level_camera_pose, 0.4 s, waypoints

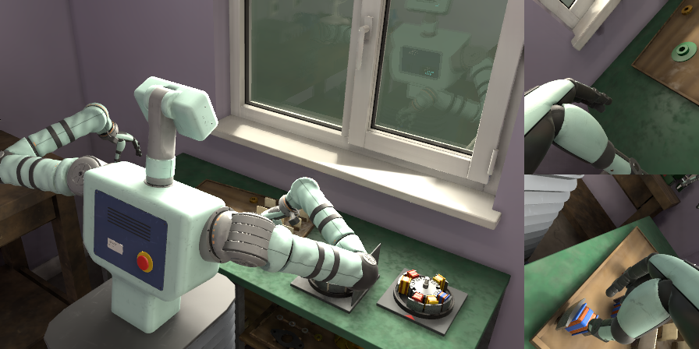R 34 926 1279, -1 100 0, -91 0 41, 19, tips 12 17 104, 13 62 105, 5 36 62. L -430 813 1550, 0 100 0, -58 0 -82, 81, tips 13 10 103, 18 -89 104, 3 -90 105. Base. Camera 1782, 1 49 87, 100 -1 0
R508731570499600500409500541019t500500500i500500500m500500500 L393703638500600500442500418081t500500500i500500500m500500500 B500500500

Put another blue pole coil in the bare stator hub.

R509739570500600500409500541019i500499500 L392703638500600500442500418081
